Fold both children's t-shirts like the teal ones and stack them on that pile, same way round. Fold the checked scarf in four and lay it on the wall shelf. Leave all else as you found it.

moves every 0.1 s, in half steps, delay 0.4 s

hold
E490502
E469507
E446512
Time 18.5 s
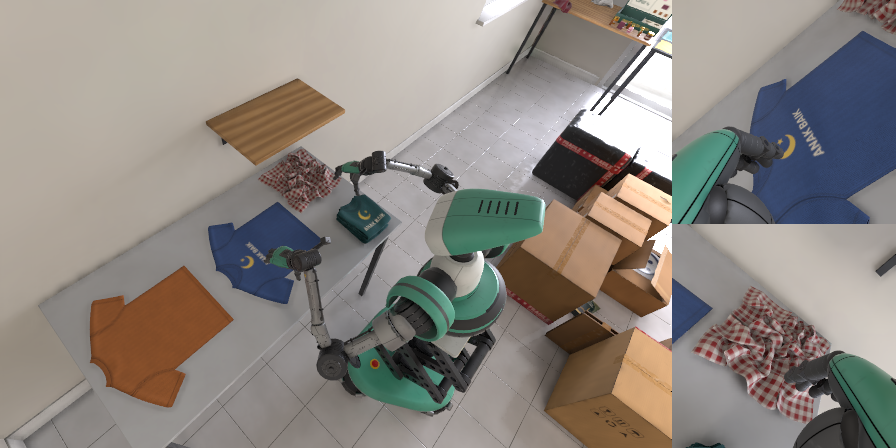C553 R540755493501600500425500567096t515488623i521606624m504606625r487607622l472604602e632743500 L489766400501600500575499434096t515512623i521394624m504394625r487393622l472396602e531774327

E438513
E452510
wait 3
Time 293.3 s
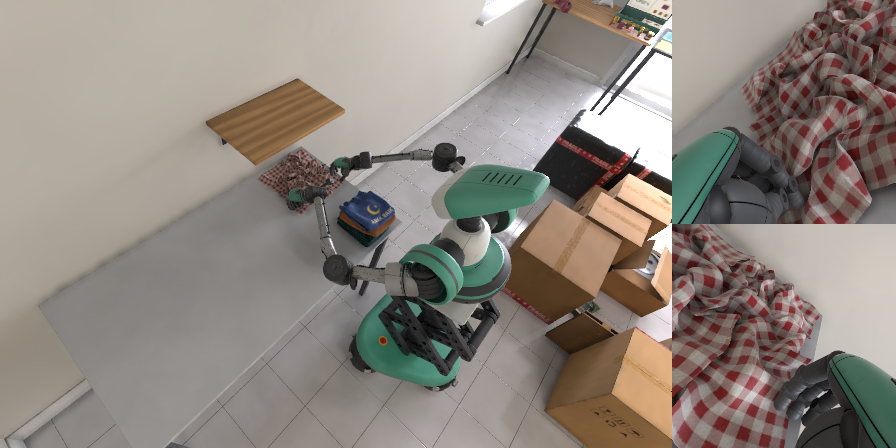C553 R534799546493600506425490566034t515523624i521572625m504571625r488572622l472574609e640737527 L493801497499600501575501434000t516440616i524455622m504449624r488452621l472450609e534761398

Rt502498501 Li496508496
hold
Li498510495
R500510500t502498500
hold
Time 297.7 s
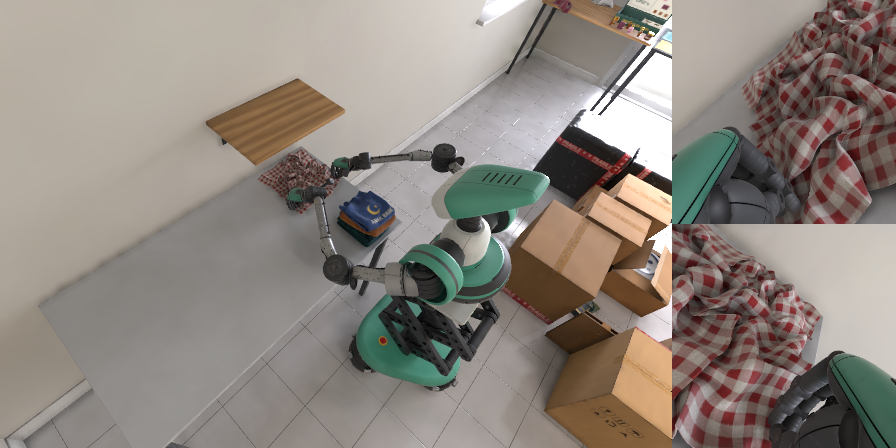C553 R533800547492599507425489566000t515546622i521554624m504556624r488553622l472555609e640738527 L493801497499600501575501434000t512439615i519454622m503449624r488452621l472450609e534761398

R499500501500500500500t502492504i501500501m500501502r500497500l500497500
Rt502494504i502498501m501498502r500495500l500495500
Rt502496504
Rt501500502i500495500m500496501 L500500500
R501504499t501502501i500494499m500495500
Rt501500501i499495499m500499499r500504500l500502500
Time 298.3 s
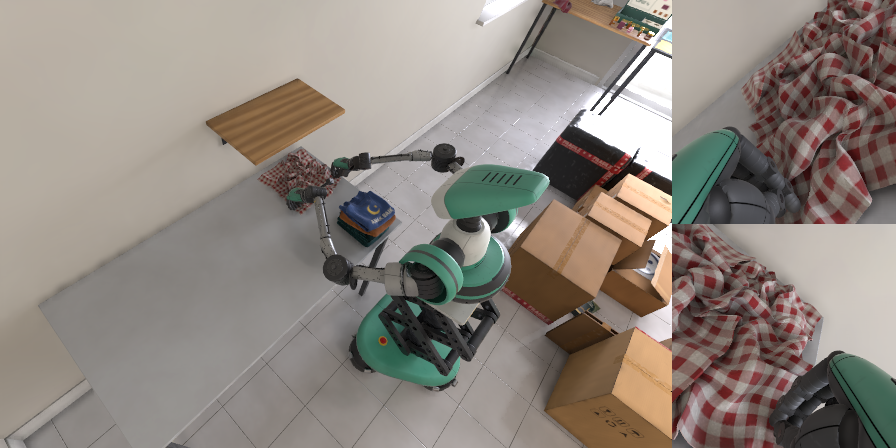C553 R533800547491599507425489566000t514545623i521555625m504554625r487550622l472552609e640738527 L493801497499600501575501434000t512439615i519454622m503450624r488452621l472450609e534761398

R501504499499498499500t501491500i499502499m500505499r500509500l500510501 L500498500t506495497i500508496m501505497r500499500l500499500
R501500499497498497500t501492500i499500499m500501499r500504500l500507500 L500494500t504507504i501501500m502501500r500496500l500496500
R501492499496496496500t502489499i500501499m500502499r500505500l501505500 L500490500t503522508i501491503m501494501r500493500l501494500
R501486499497492494500t501491499m500499500r500501500 L500486500499500499500t503522509m502496501l500495500
R500484500497492494500t500493499i500505500m500506500r500507500l500506500 L501486499t502526509i501487503m501491501r500492500l499491500
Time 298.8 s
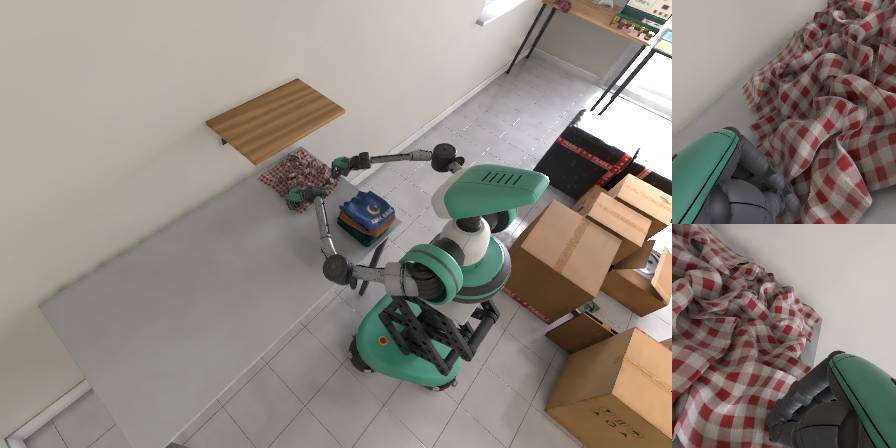C553 R533800546492599507425489565000t514545625i521555627m504554626r488551622l472552610e640738527 L493801497500600501575501434000t512439615i519454622m503449624r488452621l473450609e534761398

R499488499496492496500t499499500i500504500m500503500r500504500l500503500 L501490499t502522509i500491503m501495502r500497500l499497500
R497494497497492497500t500496501i500507500m500508500r500508500l500508500 L502494496499502501500t501528510i501484503m500490502r500493500l500493500
R497498500499492499500t500499501i500503500m500503500r500503500l500503500 L502496496t500525510i502488503m500494503r500500501l501500500
R496500498499492499500t500494500i500507500m500508500r500508500l500507500 L503498495500504500500t500530510i502482502m499490502r500495500l500495500
R497500497499492499500t500498500i500503500m500503500r500503500l500502500 L503498492t499526510i503486504m499494503r500501500l500500499
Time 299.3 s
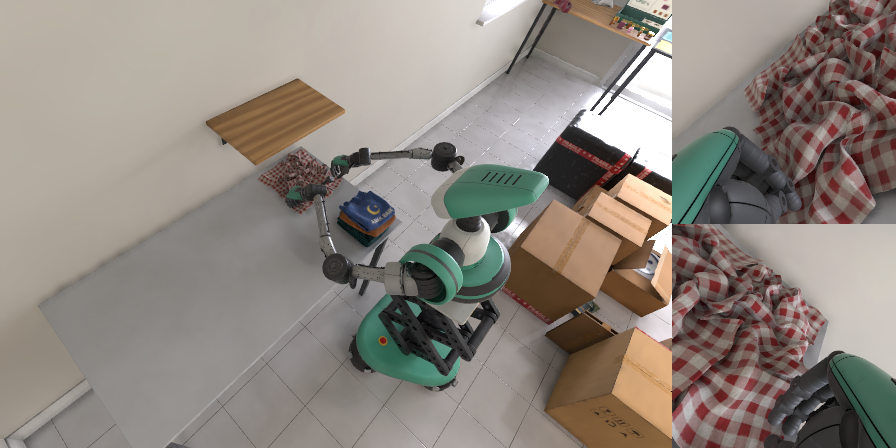C553 R533797546496600503421495561010t515533624i521558625m504558625r488558622l472560610e639737526 L493798496500600500575500434000t514441615i521453622m503448623r488442621l472440609e533760398

R496500496500490500500t500495500i500506500m500505500r500506500l500506500 L502498490500504500500t499531510i503483505m499490503r500496500l500496500
R495500497500490500500t500499500i500502500m500502500r500501500l500501500 L503498492500504500500t498527509i504486506m499493503r499500500l500499500
R496500498499492499500t500494500i500506500m500506500r500506500l500506500 L505498490500504500500t498531508i502483505m499490502r500496500l500496500
R496498498499492499500t500498500i500503500m500503500r500502500l500501500 L505500490500504500500t500517504i500493502m501497501r500499500l500499500
R495498497499492499500t500494500i500505500m500505500r500505500l500506500 L503500492500504500500t501508501i498496500m501495500r501496500l500497500
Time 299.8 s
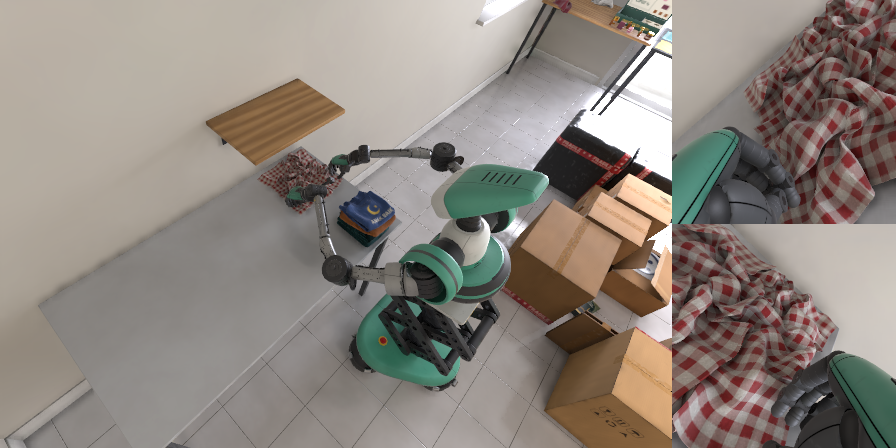C553 R532797545497600502417497555021t515529624i521565625m504565625r487565622l472566610e639737526 L493798495500600500573500432000t514441616i522451620m503447623r488439622l472437609e533760396

R496498498500492500500t500499500i500501500m500501500r500501500l500501500 L502500493500504500500t501502500i498500500m501498500r500499500l500500501
R497500497500492500500t500494500i500505500m500505500r500506500l500507500 L502500496t501505500i498496500m501494500r500495500l500495500
R500502500500494497500t500489500i500510500m500510500r500510500l500510499 L503500497500502500500t501507500i499494500m501492500r500493500l500493500
R500506500t500488500i500511500m500511500r500511500l501509499 L501504499500502500500t501506500
R500512500500498500500r500508500l501507500 L499510499
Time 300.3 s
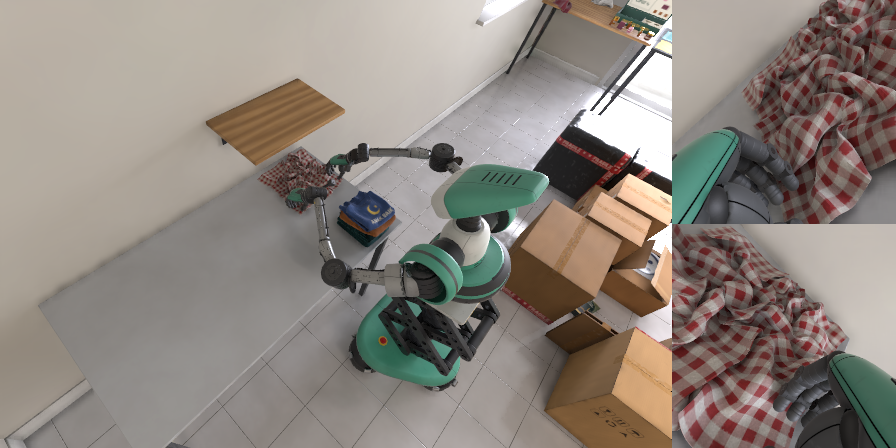C553 R531797545498600501412498548032t515524624i521571625m504571625r487571622l472572610e638737526 L494798493500600500570500429021t513472625i523434626m503437626r488435622l472434609e532761393

R501510499 Lt501501500
R501504499l500503500 L501502499t501500500i499500500
hold
L500500500
R500500500
